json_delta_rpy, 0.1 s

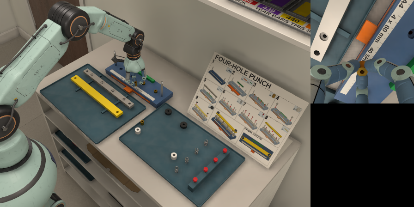R 603 43 78, -1 -1 -100, 100 2 -1, 10, tips 0 -13 146, 11 6 146, -12 6 147. Base. Camera -131 -816 1125, 49 48 -73, 70 -71 0

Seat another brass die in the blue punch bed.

{"arm": {"position": {"x": 6.0, "y": 21.9, "z": 1.1}, "grip": 0.00}}
